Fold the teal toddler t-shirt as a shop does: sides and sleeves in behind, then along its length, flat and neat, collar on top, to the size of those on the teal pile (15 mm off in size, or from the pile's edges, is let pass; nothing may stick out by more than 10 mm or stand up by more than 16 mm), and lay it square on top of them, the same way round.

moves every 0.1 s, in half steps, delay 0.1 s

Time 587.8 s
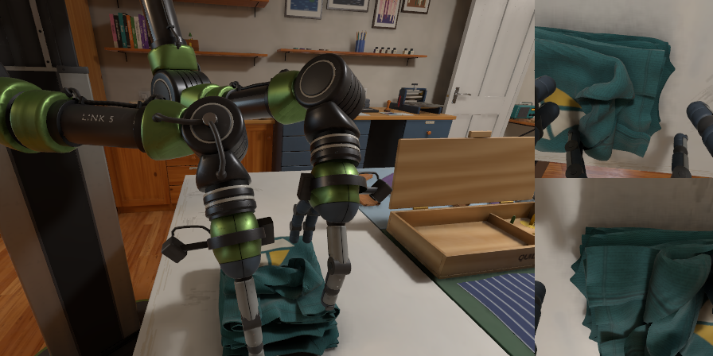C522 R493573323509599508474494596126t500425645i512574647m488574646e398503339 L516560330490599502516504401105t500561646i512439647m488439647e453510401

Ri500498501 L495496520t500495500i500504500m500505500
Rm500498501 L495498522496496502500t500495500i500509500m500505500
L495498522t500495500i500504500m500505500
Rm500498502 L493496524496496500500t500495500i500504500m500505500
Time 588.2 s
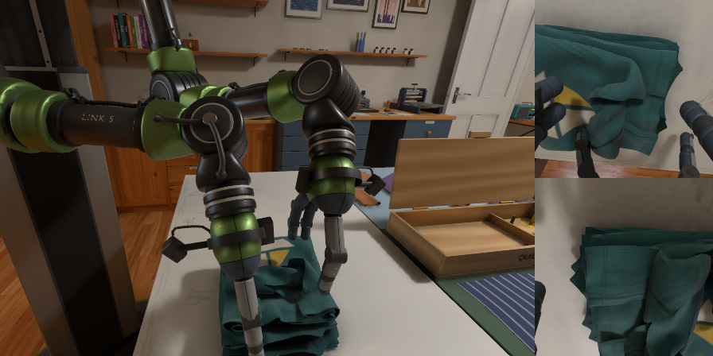C522 R493573323509599508474494596126t500425645i512574647m488574646e398503339 L516559333489599500518502402093t500555646i512445647m488445647e451511403

L493496524496496500500t500495500i500504500m500505500
L494496526496496502500t500495500m500505500
L495496524496496502500t500495500i500504500m500505500
L493496524496496502500t500495500i500505500m500505500
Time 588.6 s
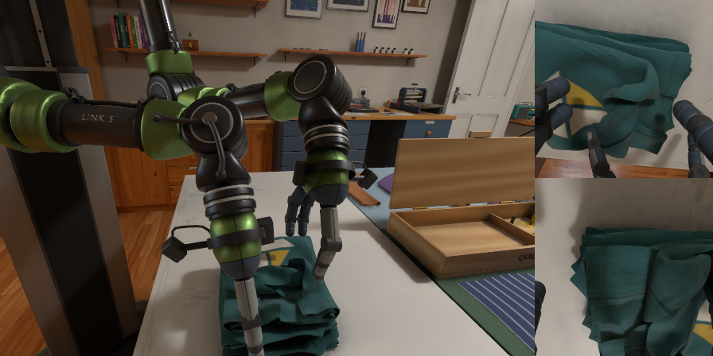C522 R493573323509599509474494596126t500425645i512574647m488574647e398503339 L515559338488599497521500402082t500549645i512449647m488451647e449512406

Ri500498501m500498500 L493498524496496502500t500495500m500505500
L495496524496496502500t500495500i500510500m500505500
L495496524t500495500i500505500m500505500
L493496524496498500500t500495500i500505500m500505500
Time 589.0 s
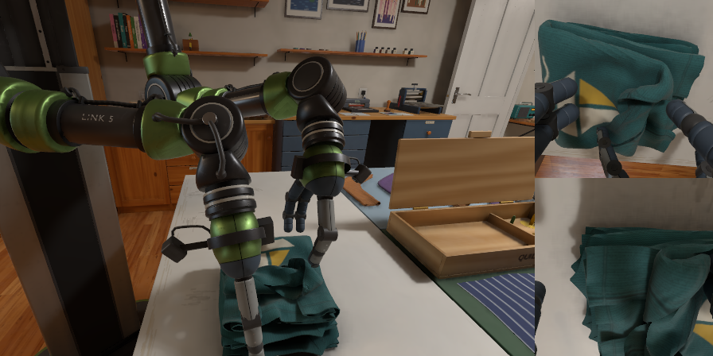C522 R493573323509599509474494596126t500425645i512574647m488574647e398503339 L515559342487599495523498403070t500543645i512457647m488456647e446513409

L493496524496496500500t500495500i500505500m500505500
Ri500498500 L493498522496496502500t500495500m500505500
L495498520496496502500t500495500i500505500m500505500
L495498518t500495500i500505500m500505500
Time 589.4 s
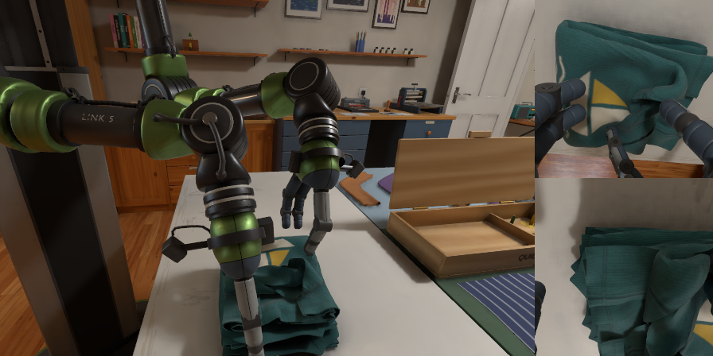C522 R493573323509599508474494596126t500425645i512574647m488574647e398503339 L514558346486599492525496403058t500537646i512462647m488462647e444514412

L497496518498498500500t500495500i500505500m500505500
L495496516498498500500t500495500i500505500m500505500
Rm500498500 L495496514t500495500i500505500m500505500
L495498512498498502500t500495500i500505500m500505500
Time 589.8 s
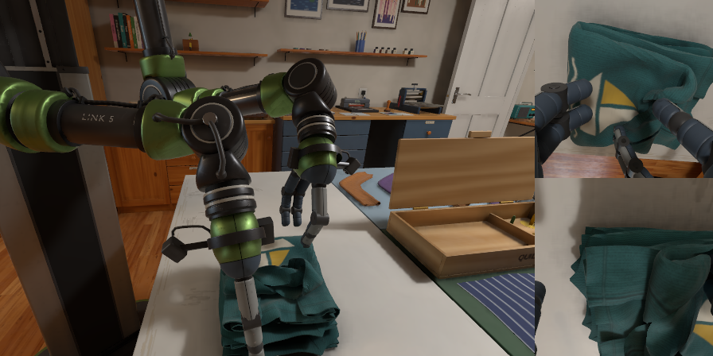C522 R493573323509599508474494596126t500425645i512574646m488574647e398503339 L513558349486598490526494404047t500532646i512467647m488467647e442514413

L497498510498498502500t500495500i500505500m500505500
Rm500498501 L496498508t500495500i500506500m500505500
L496498506t500495500i500506500m500505500
Lt500496500i500506500m500505500
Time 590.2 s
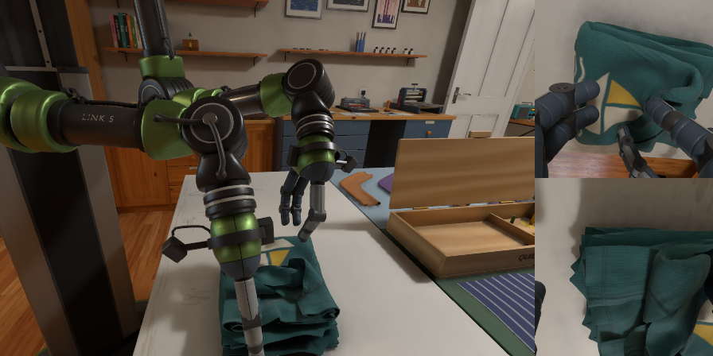C522 R493573323509599508474494596126t500425645i512574646m488574646e398503339 L513558351485598489527493404035t500526646i512473647m488473647e441514414

Ri500499501 L498498502i500505500m500505500
Lt500496499i500503499m500503499
Lt500498500i500502500m500502500
Lt500498500i500502500m500502500
Lt500494498i500506499m500505499
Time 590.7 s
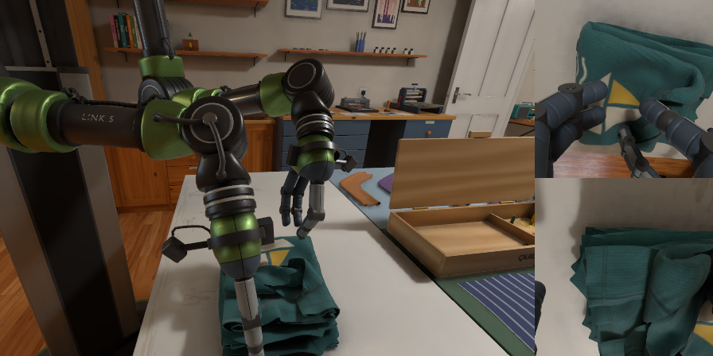C522 R493573323509599508474494596126t500425645i512574647m488574646e398503339 L513558351485598489527494404025t500521645i512479647m488478646e441514414

Lt500499500i500501500m500501500
Rm500498502 Lt500495499i500504499m500503499
Lt500501501i500501500m500500501
Lt500499501i500503501m500503501
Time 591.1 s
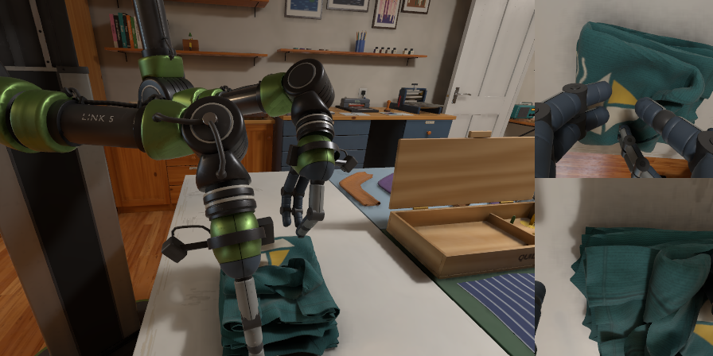C522 R493573323509599508474494596126t500425645i512574647m488574647e398503339 L513558351485598489527494404018t500517644i512482646m488481646e441514414

Rm500497501 Lt500501501i500499501m500499501
Lt500495499i500503499m500503499
Lt500499500i500502500m500502500
Rm500498500 L498504500t500495498i500505498m500505498
L496508500t500501500i500499500m500499500
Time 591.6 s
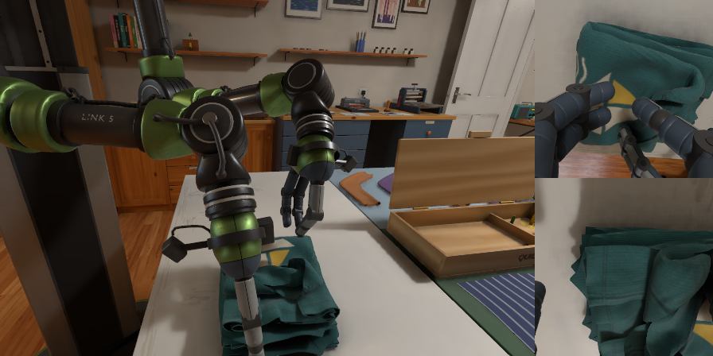C522 R493573323509599509474494596126t500425645i512574647m488574647e398503339 L513558351485598489527494404014t500515645i512485646m488483646e441514414

L496518500t500502501i500499501m500501501
L496526500i500498501m500500501
L498534500t500501501
L498538500
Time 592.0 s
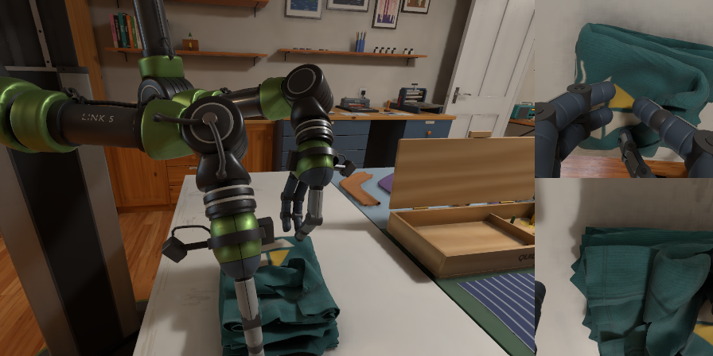C522 R493573323509599508474494596126t500425645i512574647m488574646e398503339 L513561351485598489527494404014t500516645i512484647m488484647e440514414

L498540500
L498538500
L498530500
L496522500
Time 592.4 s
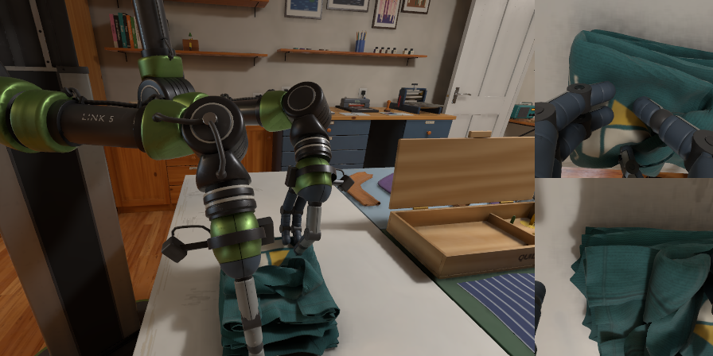C522 R493573323509599508474494596126t500425645i512574647m488574646e398503339 L513568351485598489527494404014t500516646i512485647m488485647e440514414

Rm500498501 L498512500
Ri500499500
hold
hold
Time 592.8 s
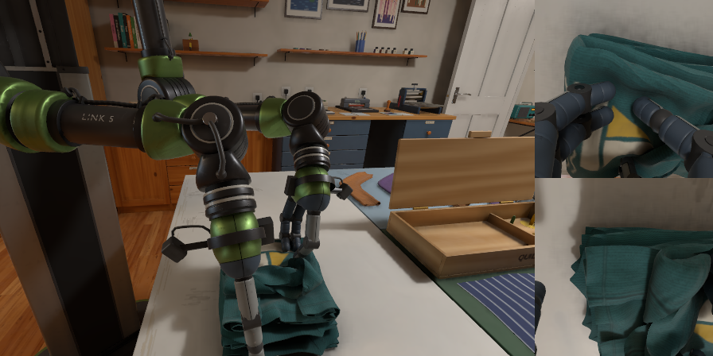C522 R493573323509599508474494596126t500425645i512574647m488574646e398503339 L513571351485598489527494404014t500516646i512485647m488485647e440514414

R496496500
R496488500
R496478500
R498468500t500502500i500498500
R498460500t500505502i500496501m500497501
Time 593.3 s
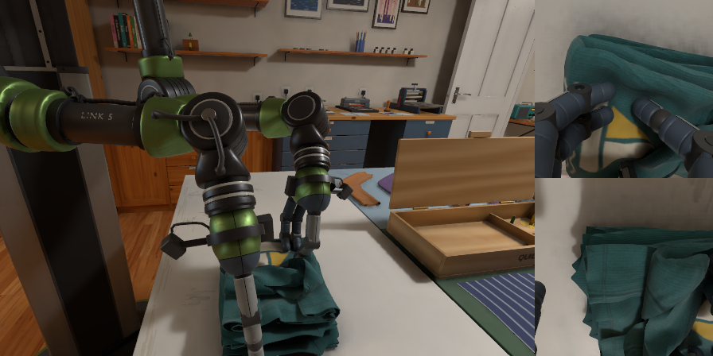C522 R492571323509599508474494597126t500425645i512574647m488573647e397504339 L513571351485598489527494404014t500516646i512485646m488485647e440514414

R498456500t500503500i500497500m500498500
R498456502t500504500i500496500m500496500
R496460504t500503499i500496499m500497499
R496468506t500504499i500496499m500497499
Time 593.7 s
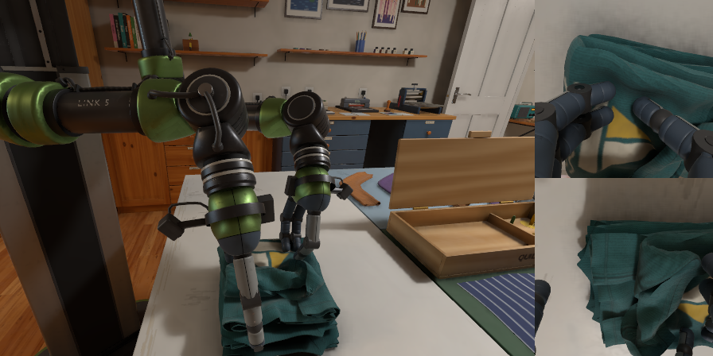C522 R492564323509599508474495597123t500429646i512569647m488570647e397504340 L513571351485598489527494404014t500516646i512485646m488485647e440514414

R494476506t500504500i500496500m500497500
R494486508498500498500t500505500i500496500m500496500
R495492510t500505500i500494500m500496500
R493496514t500505500m500496500
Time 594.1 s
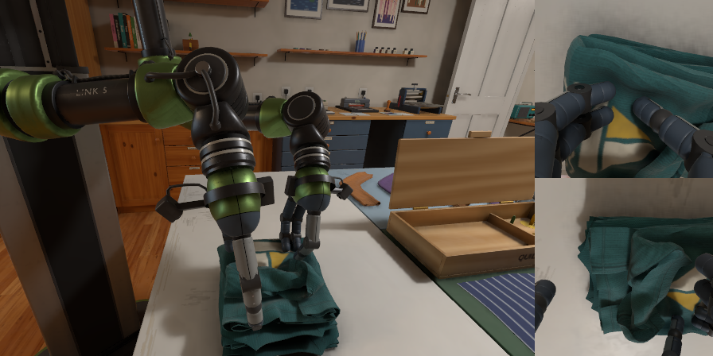C522 R492560324509599507474495597113t500434646i512564647m488566647e396504340 L513571351485598489527494404014t500516646i512485646m488485647e440514414

R493496514t500504500i500495500m500496500
R493498516500500498500t500505500i500496500m500496500
R493498516t500505500i500494500m500496500
R493498518t500505500m500496500
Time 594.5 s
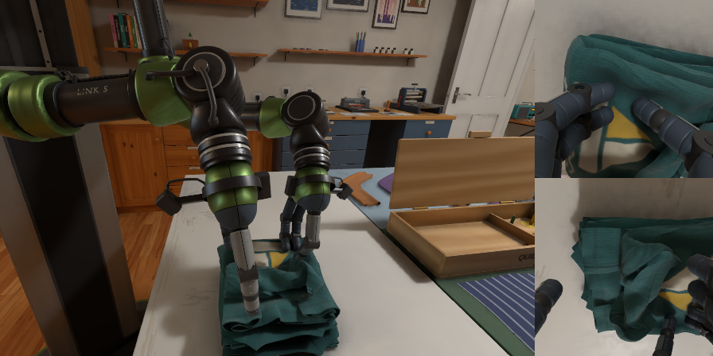C522 R491559326510599507474496597102t500440646i512558646m488560647e395505341 L513571351485598489527494404014t500516646i512485646m488485647e440514414

R491496521498500498500t500505500i500494500m500496500
R491496523t500505500m500496500
R491496523t500505500i500494500m500492500
R491496523500500498500t500505500m500496500
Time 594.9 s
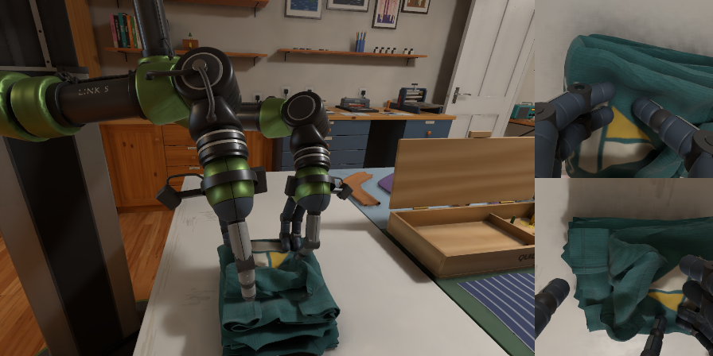C522 R490559330511599506474497597090t500446646i512552646m488556647e393506342 L513571351485598489527494404014t500516646i512485646m488485647e440514414

R491498525t500505500i500494500m500493500
R489498525498500498500t500505500m500496500 Li500500501
R489496525498500498500t500505500i500495500m500496500
R491496525t500505500i500496500m500496500
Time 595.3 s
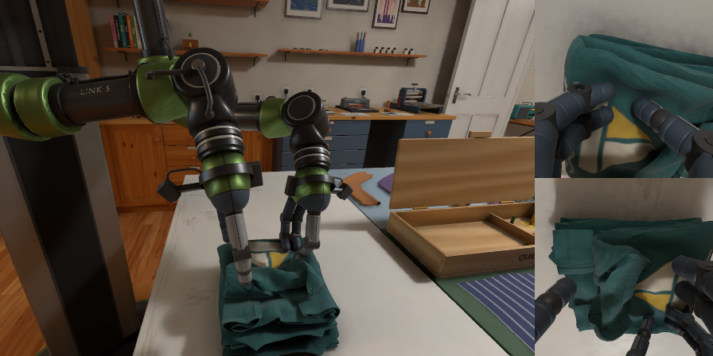C522 R489559334512599505474498597078t500452646i512546646m488549647e392506344 L513571351485598489527494404014t500516646i512485647m488485647e440514414

R491496525500500498500t500505500i500495500m500496500
R491498523500502498500t500505500i500495500m500495500
R491498523t500505500i500495500m500492500
R491496523498500498500t500505500i500495500m500495500 Li500500499
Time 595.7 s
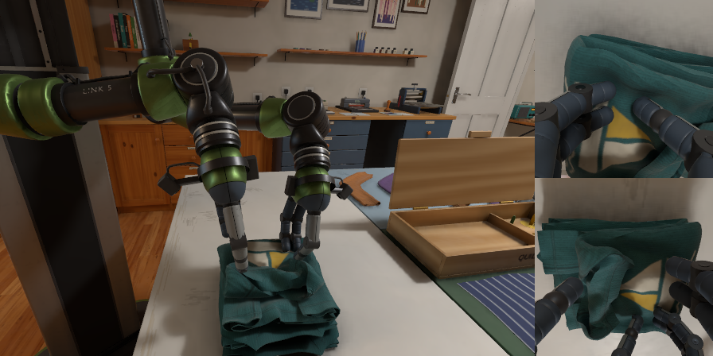C522 R488558338513599505475499597067t500458646i512541646m488544647e390507345 L513571351485598489527494404014t500516646i512485647m488485647e440514414

R491496523498500498500t500505500i500495500m500495500
R491496521t500505500i500495500m500495500
R491498519500500498500t500505500i500495500m500495500 Li500499500
R493498516500500498500t500505500i500495500m500495500
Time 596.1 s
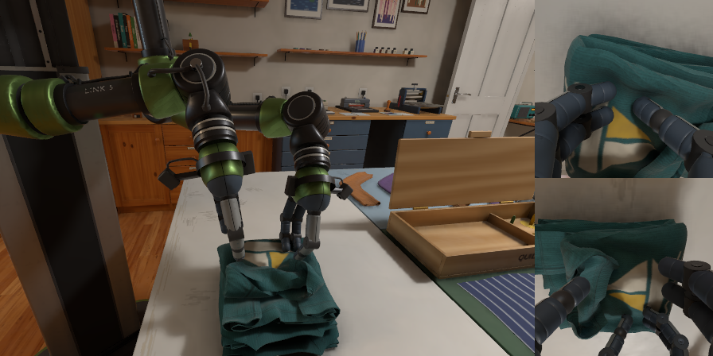C522 R487558342514599504475500597056t500464646i512535646m488538647e389507346 L513571351485598489527494404014t500516646i512485646m488485647e440514414

R493498516t500505500i500495500m500495500
R495496514500500498500t500505500i500495500m500495500
R493496514t500505500i500495500m500495500
R495498512t500505500i500495500m500494500
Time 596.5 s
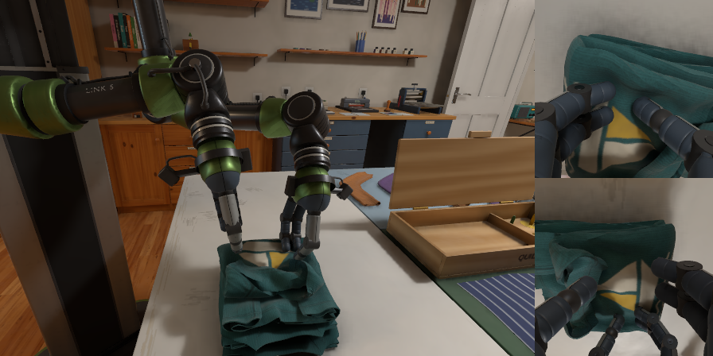C522 R486558345515599503475500597044t500470646i512530646m488532647e388508347 L513571351485598489527494404014t500516646i512485646m488485647e440514414

R495498510t500505500i500495500m500494500
Rt500505500i500495500m500494500
R496498504498500498500i500496500m500494500
Rt500503499i500499500m500498499 Li500499501
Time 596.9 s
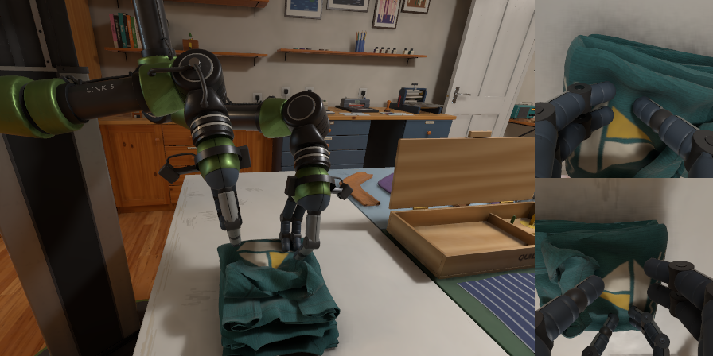C522 R486558347515599503475500597032t500476646i512524646m488526647e388508347 L513571351485598489527494404014t500516646i512485646m488485647e440514414

Rt500507498i500496499m500495498
Rt500501500i500499500m500499500
Rt500504499i500496499m500496499
Rt500500501i500498501m500499501
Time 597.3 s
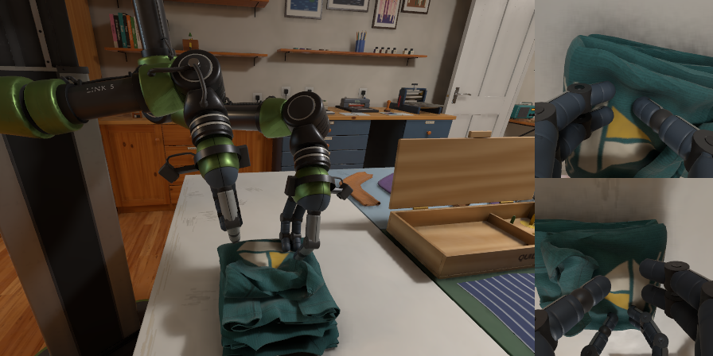C522 R486558347516599503475502597022t500481645i512520646m488520646e387508348 L513571351485598489527494404014t500516646i512485647m488485647e440514414

Rt500502500i500499500m500499500
Rt500507498i500495499m500495499
Rt500502500i500496500m500496500
Rt500500501
Rt500499501i500501501m500501501
Rt500505498i500496499m500497499
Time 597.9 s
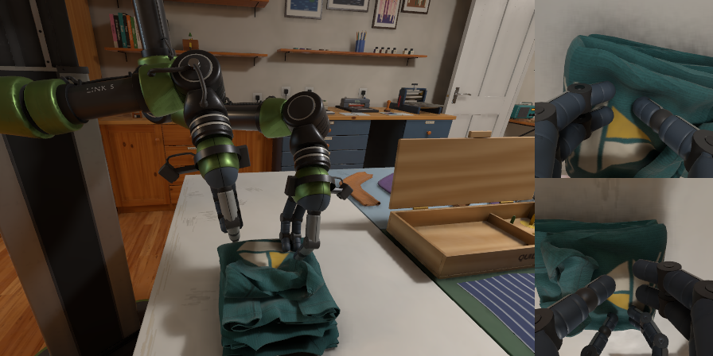C522 R486558347516599503475502597015t500484645i512516646m488517646e387508348 L513571351485598489527494404014t500516646i512485647m488485647e440514414

R498502500t500501500i500499500m500499500
R496506500t500504499i500496499m500496499
R496516500t500505498i500495498m500495498 Li500500499
R496526498t500497501i500501501m500500501
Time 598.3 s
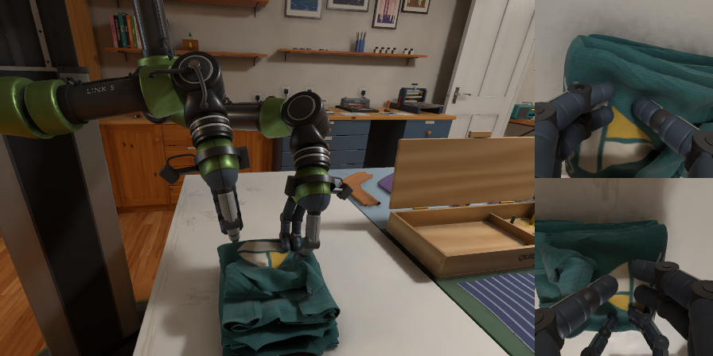C522 R486559347516599503475501597009t500487644i512513646m488514646e387508348 L513571351485598489527494404014t500516646i512485647m488485647e440514414

R498534498i500503501
R498538498
R498540500 Li500500501
R498540500
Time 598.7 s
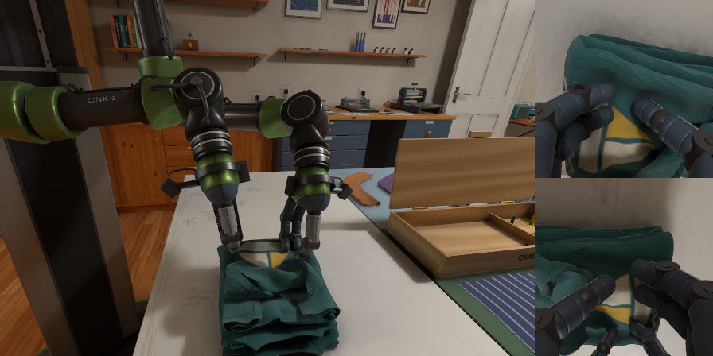C522 R486565347516599503475501597014t500484645i512515646m488515647e387508348 L513571351485598489527494404014t500516646i512485646m488485647e440514414

R498534500
R498524500
R498516500
hold
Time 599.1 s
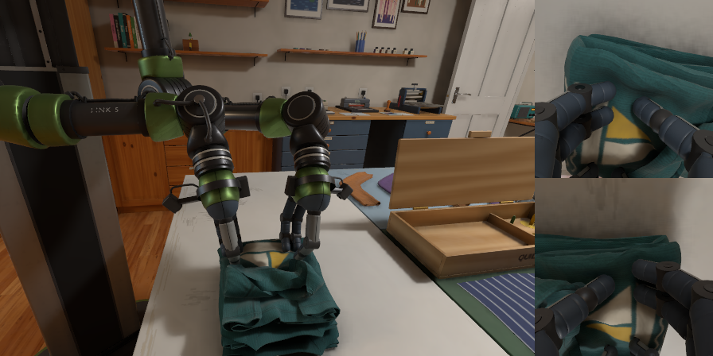C522 R486570347516599503475501597014t500484645i512515646m488515647e387508348 L513571351485598489527494404014t500516646i512485647m488485647e440514414

Li500499500
hold
hold
hold
hold
hold
Ri500501501
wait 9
Ri500501500
hold
hold
hold
hold
hold
hold
hold
Ri500500499
hold
Rt500497500i500503500m500503500 L498498498498500498500t500503500i500497501m500497500
R498500496496502498500i500504500 L498500496498498498500i500496501
R498500494492502498500t500495500i500507500m500505500 L498500494t500505500i500493501m500495500
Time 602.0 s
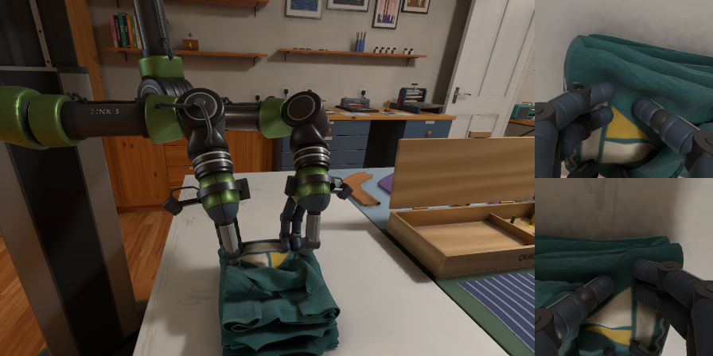C522 R486571347516599502475502597016t500483645i512516646m488516647e388508348 L513571351485598489527493404016t500517646i512484647m488484647e440514414

R498502494490502499500i500507500m500504500 L498500494i500493500
R500500494490500499500t500494501i500509501m500506500 L500500494498500500500t500505500i500491500m500495500
R500502494492500498500t500494501i500508501m500505500 L500500492t500504500i500492500
R500500494494500498500t500494500i500509501m500508500 L500500492t500507500i500490500m500494500
